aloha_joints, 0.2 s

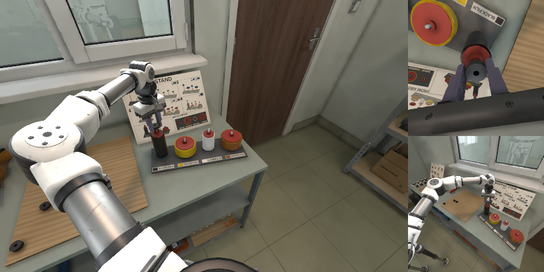R joints -68 105 99 72 72 86 -65, 769 323 196, 1 -1 -100, -88 47 -2, 31. Torso joints 581. Base. Camera 252 17 659, 72 15 -67, 20 -98 0
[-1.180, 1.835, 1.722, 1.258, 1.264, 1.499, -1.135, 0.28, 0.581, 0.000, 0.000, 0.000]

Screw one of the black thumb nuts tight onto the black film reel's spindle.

[-1.180, 1.819, 1.723, 1.260, 1.277, 1.494, -1.041, 0.23, 0.581, 0.000, 0.000, 0.000]
